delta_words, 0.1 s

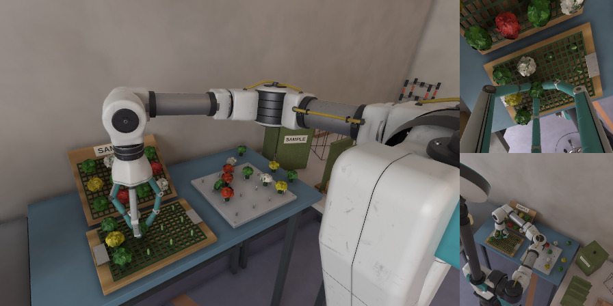R -196 471 477, -1 100 0, 96 0 -27, 27, tips 0 -19 197, 18 10 198, -18 10 198. Base. Camera 1345, 3 47 88, 100 -6 0

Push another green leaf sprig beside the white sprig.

R right 2 down 15 away 1 tipaway 0 close 14t500528489i462478481m537478482 B500500500
